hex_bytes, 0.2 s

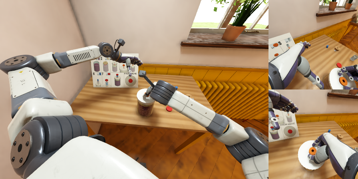R 76 390 372, -40 86 31, 61 -1 79, 22, tips 15 21 124, 15 72 125, 7 44 69, -10 41 61, -22 39 55. L 17 317 511, 56 77 -30, -47 0 -88, 96, tips 15 31 112, 21 -125 112, 4 -125 113, -12 -126 110, -29 -121 89. Base. Head 36 44. Camera 577, 0 70 72, 100 0 0

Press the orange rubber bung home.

837851778800800800C508008008008008008008007FB8228027EE8427F880180F800800800800800800000800800800800800800800800800800800800800800800800800800800800
